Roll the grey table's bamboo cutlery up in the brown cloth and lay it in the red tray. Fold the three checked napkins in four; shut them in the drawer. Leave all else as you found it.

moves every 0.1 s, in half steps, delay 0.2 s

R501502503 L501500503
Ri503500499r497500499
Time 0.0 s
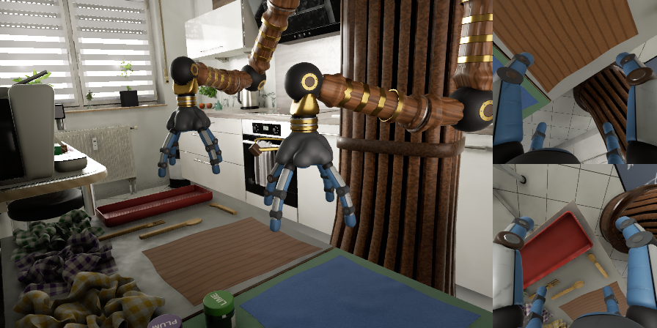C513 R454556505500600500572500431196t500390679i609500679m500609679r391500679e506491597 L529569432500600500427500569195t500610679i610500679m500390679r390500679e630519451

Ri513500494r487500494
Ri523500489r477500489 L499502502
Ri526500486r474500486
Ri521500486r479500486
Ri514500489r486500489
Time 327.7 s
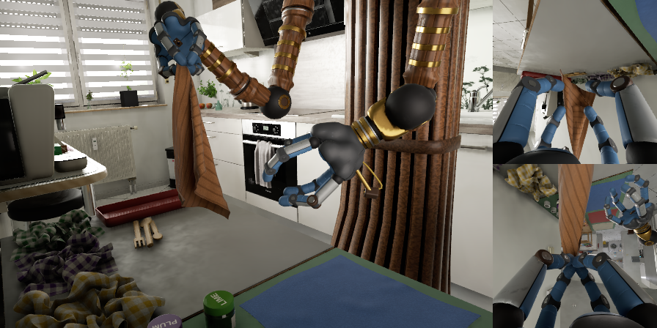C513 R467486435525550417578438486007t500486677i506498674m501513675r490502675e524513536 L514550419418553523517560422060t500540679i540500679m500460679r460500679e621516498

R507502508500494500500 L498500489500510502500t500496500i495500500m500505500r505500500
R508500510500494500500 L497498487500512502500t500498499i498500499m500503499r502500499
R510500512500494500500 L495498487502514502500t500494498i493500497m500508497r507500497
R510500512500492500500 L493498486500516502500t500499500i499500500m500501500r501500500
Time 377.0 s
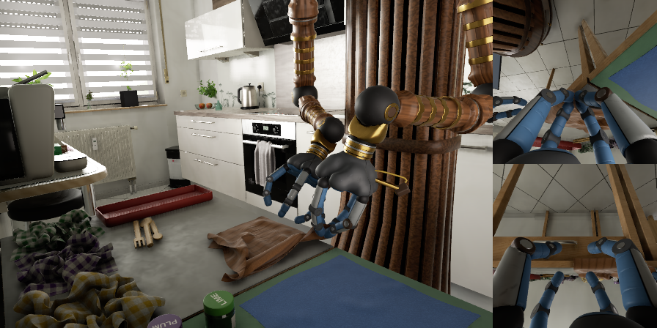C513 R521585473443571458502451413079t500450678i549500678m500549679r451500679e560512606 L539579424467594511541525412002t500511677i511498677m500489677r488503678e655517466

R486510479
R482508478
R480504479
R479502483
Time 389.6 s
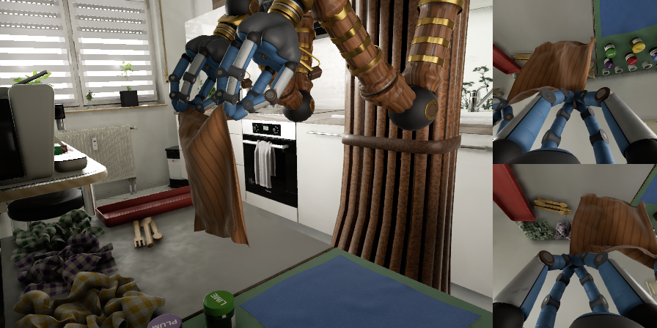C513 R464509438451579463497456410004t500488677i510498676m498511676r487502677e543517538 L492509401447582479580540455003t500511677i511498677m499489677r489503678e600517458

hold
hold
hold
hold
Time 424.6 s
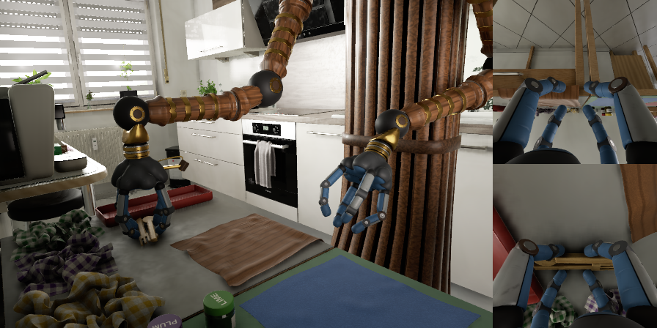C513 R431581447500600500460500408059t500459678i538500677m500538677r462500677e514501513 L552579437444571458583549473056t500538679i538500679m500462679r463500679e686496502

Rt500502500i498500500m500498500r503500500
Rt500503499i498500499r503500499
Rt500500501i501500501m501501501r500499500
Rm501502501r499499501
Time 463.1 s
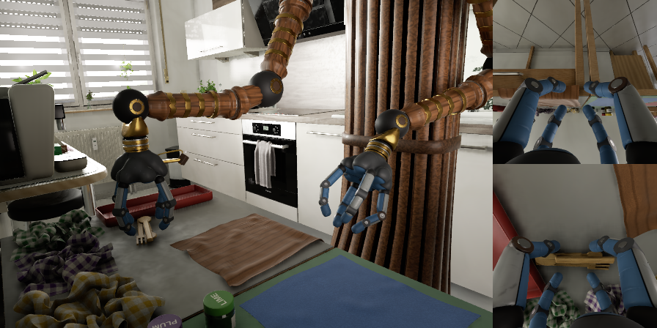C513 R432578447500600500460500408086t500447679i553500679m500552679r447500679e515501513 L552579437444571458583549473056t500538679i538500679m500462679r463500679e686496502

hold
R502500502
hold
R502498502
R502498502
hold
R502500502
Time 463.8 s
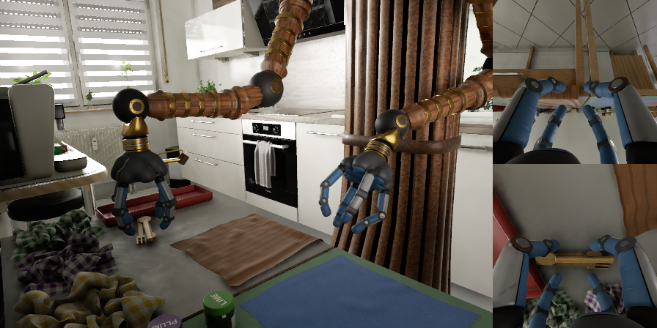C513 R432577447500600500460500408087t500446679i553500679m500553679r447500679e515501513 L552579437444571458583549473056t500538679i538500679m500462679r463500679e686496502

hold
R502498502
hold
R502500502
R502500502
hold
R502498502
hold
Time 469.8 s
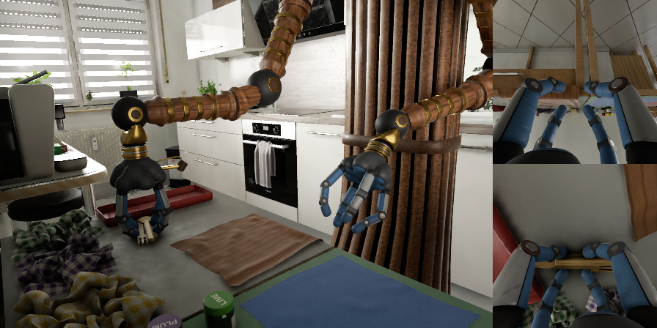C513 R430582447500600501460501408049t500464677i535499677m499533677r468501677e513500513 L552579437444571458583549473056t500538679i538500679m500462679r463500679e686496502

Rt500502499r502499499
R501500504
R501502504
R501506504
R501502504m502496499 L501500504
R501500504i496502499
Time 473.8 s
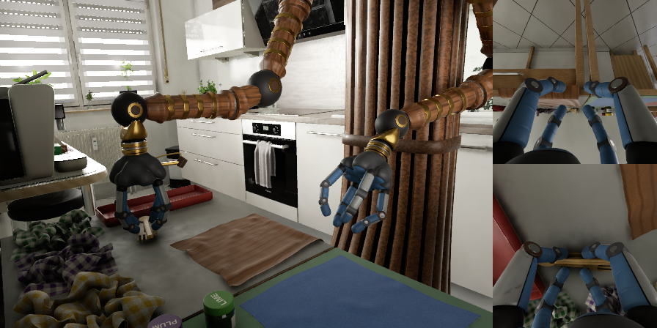C513 R430579448500600501460500408043t500468676i533499676m498530677r472500676e514501513 L552579437444571458583549473056t500538679i538500679m500462679r463500679e686496502

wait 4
Rt500502499i493501498m502494497r504500498
R502502502t500506498i489501496m502489495r509500496
R502504502i488501495m502489495
R501506504
R501506504
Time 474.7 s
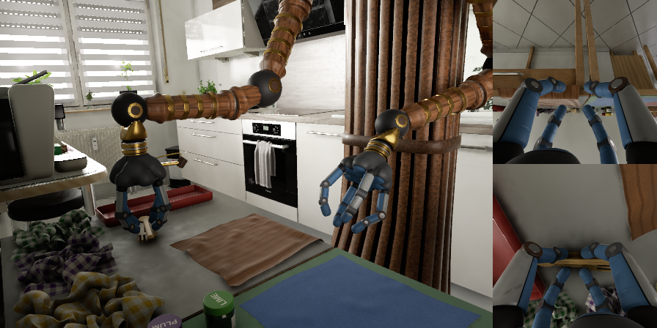C513 R430580447500600501460500408039t500469676i531497676m497527676r474502675e514501513 L552579437444571458583549473056t500538679i538500679m500462679r463500679e686496502

Ri491504496m503492496
R502504502t500503498i492504497m504493497r506497497
Ri493504497m504494497r505497497
R501504504t500502499r505497498
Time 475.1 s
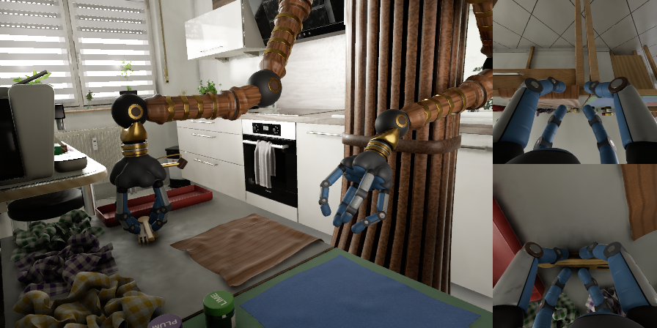C513 R430580448500600501460500408037t500470676i529496676m496527675r474503675e514501513 L552579437444571458583549473056t500538679i538500679m500462679r463500679e686496502

Rt500503498i492505496m504493496r506497497
Rt500504498i491505496m504492496r507497497
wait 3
R502504500
R506504493
R509504486
R510504482
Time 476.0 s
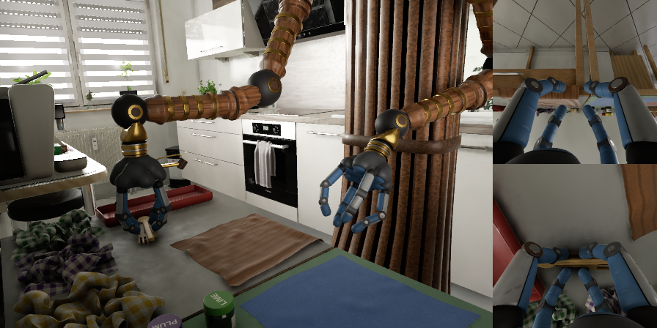C513 R431580447500600500460500408037t500470676i529495675m496527675r474503675e513501513 L552579437444571458583549473056t500538679i538500679m500462679r463500679e686496502

R510504480
R512504482
R512504484
R510504484
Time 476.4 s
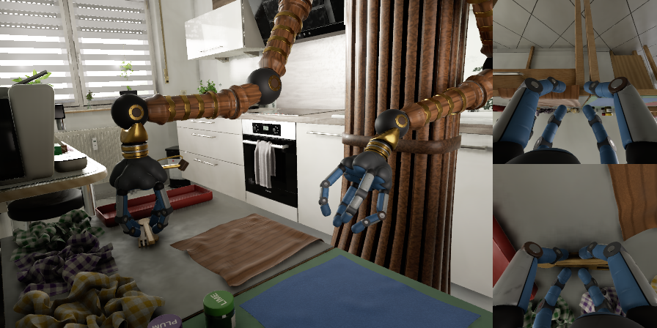C513 R432580443500600501460500408037t500470676i529495675m496527675r474503675e513499511 L552579437444571458583549473056t500538679i538500679m500462679r463500679e686496502

R510504484
R510506482
R510504482
R512504484
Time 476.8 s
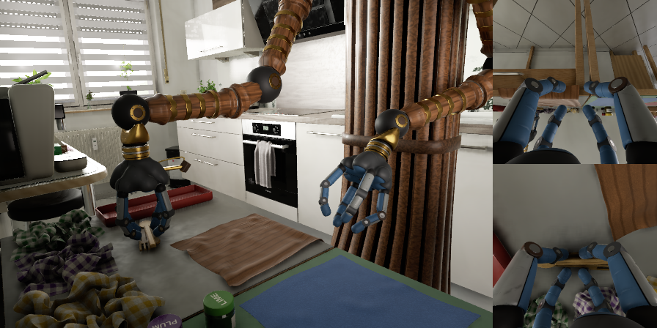C513 R434580438500600501460500408037t500470676i529495675m496527675r474503675e513498509 L552579437444571458583549473056t500538679i538500679m500462679r463500679e686496502

R512504484
R512504482
R510504482
R510504484
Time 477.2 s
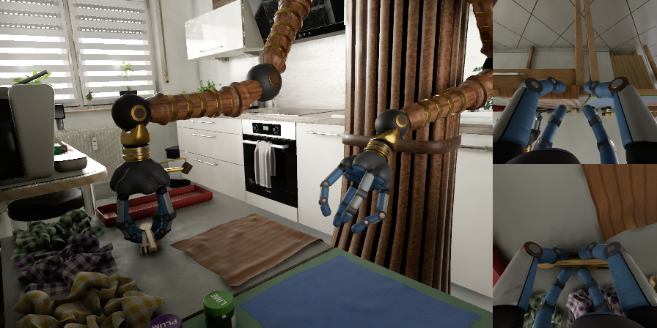C513 R436580433500600501460501408037t500470676i529495675m496527675r474503675e513496506 L552579437444571458583549473056t500538679i538500679m500462679r463500679e686496502

R509504488
R507504495
hold
hold
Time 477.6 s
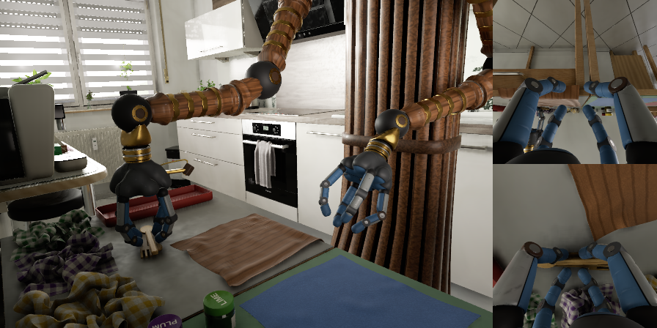C513 R437580430500600501460500408037t500470676i529495675m496527675r474503675e513495504 L552579437444571458583549473056t500538679i538500679m500462679r463500679e686496502

R503498505i492504496
R503494503t500501499i495504498m504496498r503497498
R502486502t500494501i504504501m504506501r493497501
R501480504t500489503i512504503m504514503r485497503
R501476504t500489503i513504503m504516504r484498504
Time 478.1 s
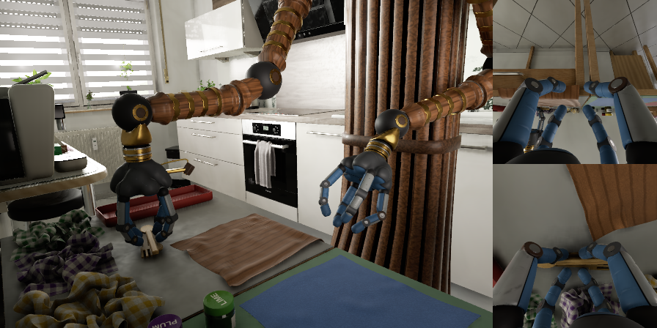C513 R438580430500600500460500408037t500470676i529495675m496527675r474503675e513495504 L552579437444571458583549473056t500538679i538500679m500462679r463500679e686496502

R501474504t500493502
R502474502500508500500
R502476502500516500500m500501500
R502476502500520500500
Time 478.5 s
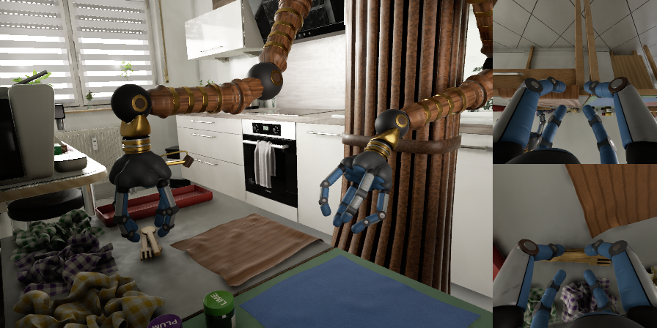C513 R438575430500600500460500408064t500458678i541500678m500541679r459500678e514496505 L552579437444571458583549473056t500538679i538500679m500462679r463500679e686496502

R501478504500522500500
R501478504498524500500
R503480505498524500500
R503482505500520498500
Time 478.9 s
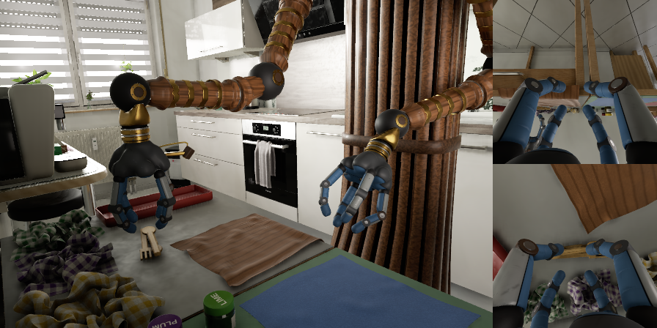C513 R438569430499600500445500416066t500457679i542500679m500542679r457500679e515496504 L552579437444571458583549473056t500538679i538500679m500462679r463500679e686496502

R503486505500516498500
R502490502500514500500
R503494503500510500500
hold
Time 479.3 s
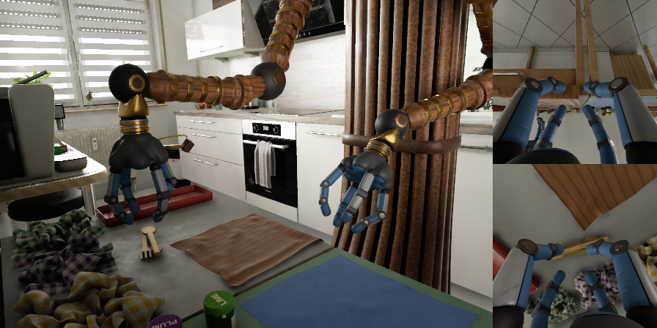C513 R438565430500600500434500425066t500457679i542500679m500542679r457500679e516496504 L552579437444571458583549473056t500538679i538500679m500462679r463500679e686496502

R501500504
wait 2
Ri501500501m500501500
Rt500490503i514500504m500510503r486500504
Rt500473506i548500505m500531506r452500505
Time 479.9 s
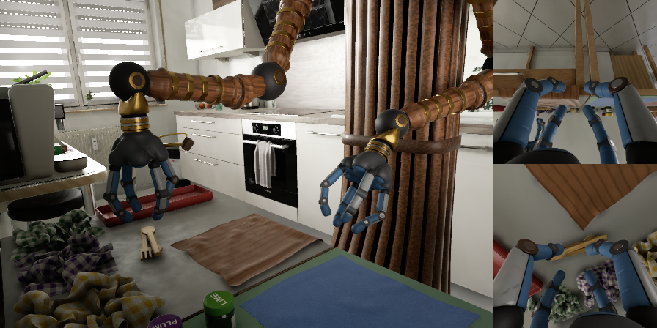C513 R438564430500600500431500427066t500457679i542500679m500542679r457500679e516496503 L552579437444571458583549473056t500538679i538500679m500462679r463500679e686496502

Rt500452503i577500493m500551503r423500493
Rt500446497i582500477m500554497r418500477
Rt500464495i556500475m500538494r443500475
Rt500482496r475500486
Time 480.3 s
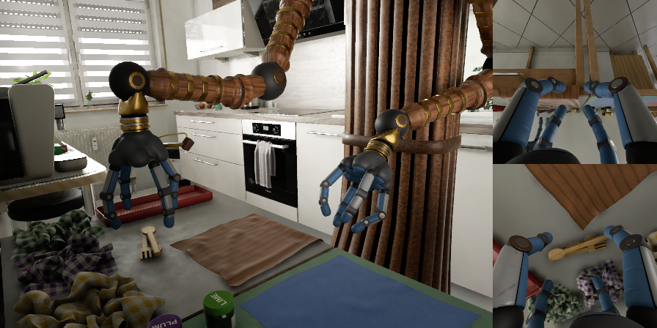C513 R438564430500600500431500427144t500418684i603500681m500582685r397500681e516496503 L552579437444571458583549473056t500538679i538500679m500462679r463500679e686496502

Rt500492498i511500491r489500491
Rr496500496
Rt500498499r496500496
Rt500508500m500497500r496500497
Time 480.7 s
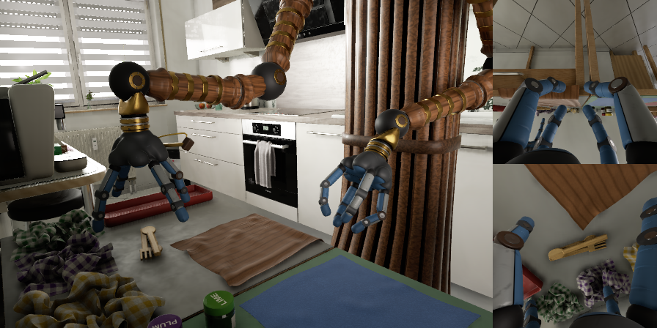C513 R438564430500600500431500427196t500389679i645500658m500609679r358500661e516496503 L552579437444571458583549473056t500538679i538500679m500462679r463500679e686496502

Rt500513500m500492500
R501502504500502500500t500512500m500488500
Rt500509500m500489500
R502502502500502500500t500506500m500489500
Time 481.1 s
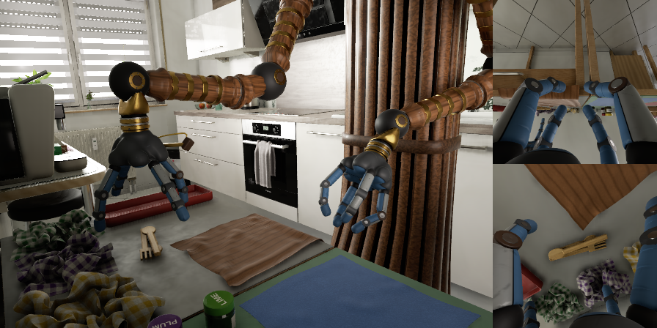C513 R438564430500600500431500427185t500399679i646500657m500603679r355500658e516496503 L552579437444571458583549473056t500538679i538500679m500462679r463500679e686496502

R502502502500504500500t500505500m500489500
R502502502500504500500t500505500m500489500
R502504502500504500500t500506500m500489500
R501504504500504500500t500507500m500489500
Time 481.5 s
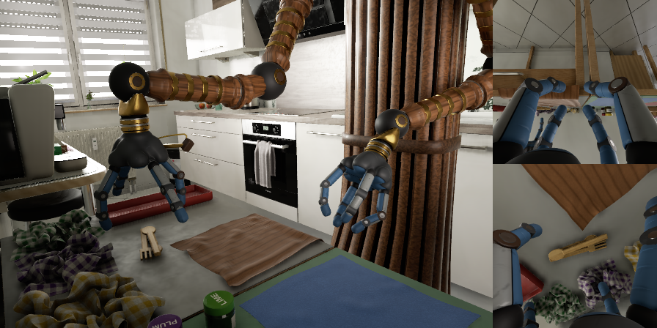C513 R438565430500600500429500429161t500408679i646500657m500589679r354500658e516496503 L552579437444571458583549473056t500538679i538500679m500462679r463500679e686496502

R501502504500504502500t500508500m500489500
R502502502498504502500t500508500m500489500
R502504502498504500500t500508500m500488500
R502504502500504500500t500508500m500488500
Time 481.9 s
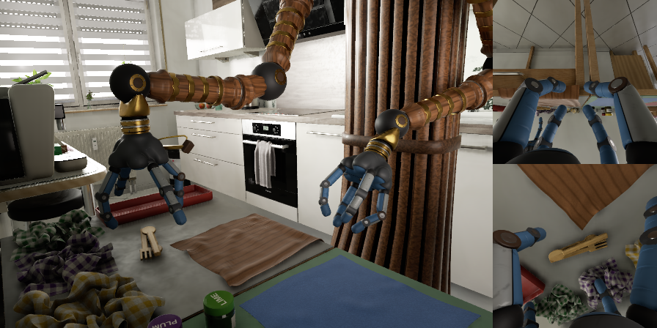C513 R438565430500600500427500432136t500418679i646500657m500574679r354500658e516496503 L552579437444571458583549473056t500538679i538500679m500462679r463500679e686496502

R502502502500504500500t500508500m500488500
R502502502t500508500m500488500
R501504504500504500500t500510500m500488500
R501504504500504500500t500511500m500487500
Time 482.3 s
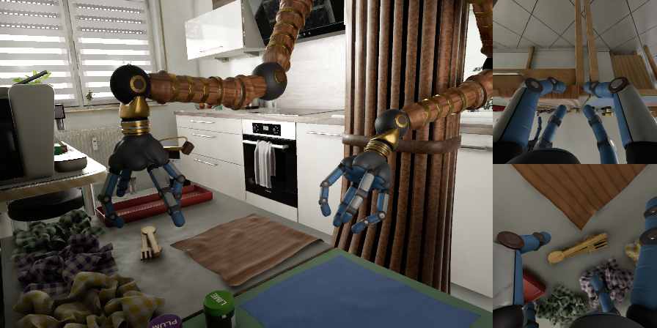C513 R438566430500600500425500433114t500427679i646500657m500561679r354500658e516496503 L552579437444571458583549473056t500538679i538500679m500462679r463500679e686496502

R502502502500504500500t500512500m500487496
R502502502500504500500t500512499m500487490
R502504502500504500500t500513500m500489488
Rt500512498m500488488
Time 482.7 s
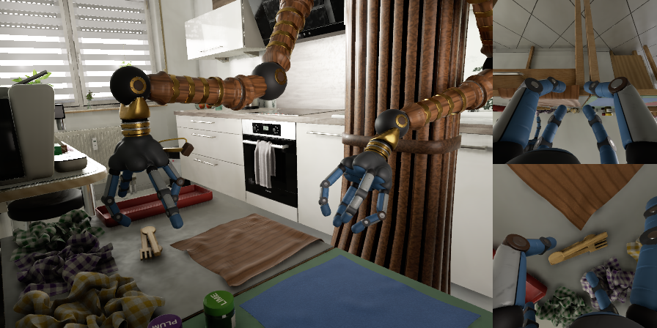C513 R438566430500600500423500436084t500441679i646500657m500545677r354500658e516496503 L552579437444571458583549473056t500538679i538500679m500462679r463500679e686496502

R502504502500504500500t500512494m500489493
Rt500511489m500489496
R503504505498504500500t500510488m500493499
R503504505498504500500t500512491m500494500
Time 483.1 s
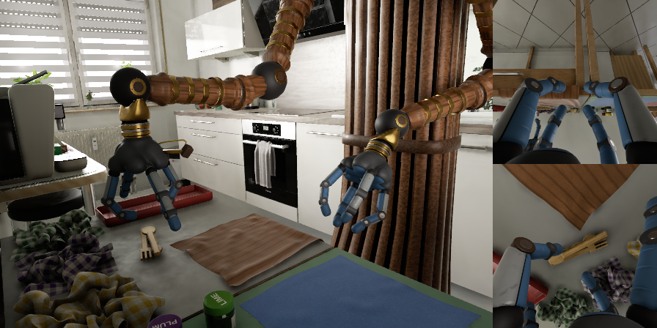C513 R438567430500600501422500438053t500458675i646500657m500530664r354500658e516495503 L552579437444571458583549473056t500538679i538500679m500462679r463500679e686496502

R502504502500504500500t500510495
Rt500507498
R502502502500504500500t500505499
Rt500504500
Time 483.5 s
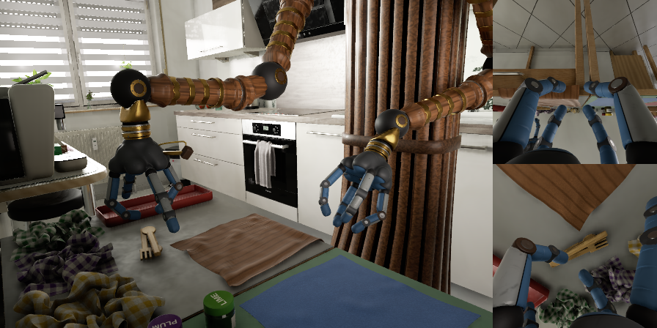C513 R438568430500600500420500440032t500472663i646500657m500523663r354500658e517496503 L552579437444571458583549473056t500538679i538500679m500462679r463500679e686496502

R503504503500504500500t500501500
R503504503500504500500t500502500
R501502504500504500500
R501502504
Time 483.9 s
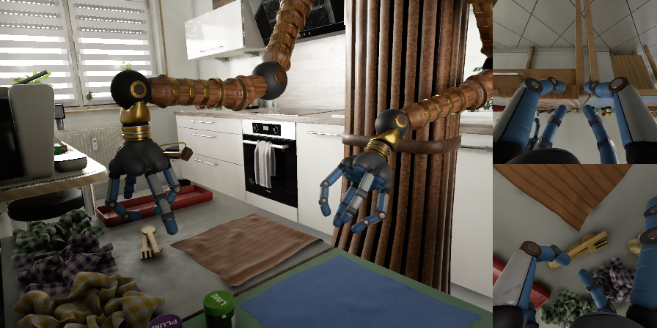C513 R439569430500600500418500443028t500475663i646500657m500523663r354500658e517495503 L552579437444571458583549473056t500538679i538500679m500462679r463500679e686496502

R502504502500504500500t500501500
R502504502
R502502502498504502500
R501504504498504502500
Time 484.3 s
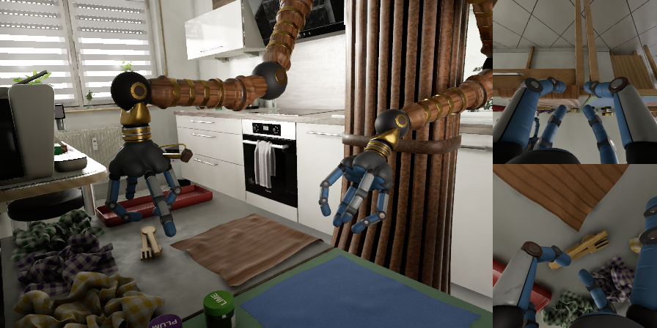C513 R439569430500600501417501445026t500477663i646500657m500523663r354500658e517495502 L552579437444571458583549473056t500538679i538500679m500462679r463500679e686496502

R501504504500504500500
R502502502500504500500
R502502502500504500500
R502504502500504500500
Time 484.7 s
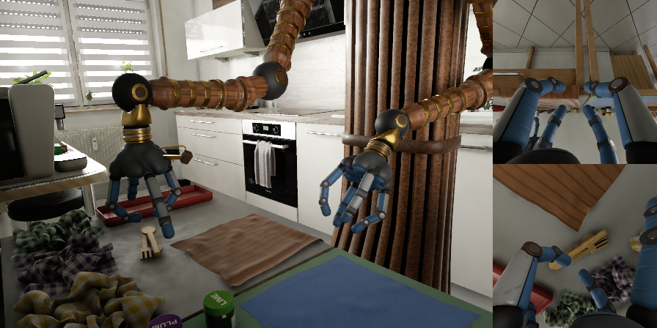C513 R439570430500600500415500447026t500477663i646500657m500523663r354500658e517496503 L552579437444571458583549473056t500538679i538500679m500462679r463500679e686496502

R502504502500504500500
R501504504500504500500
R501502504500504500500
R501502504
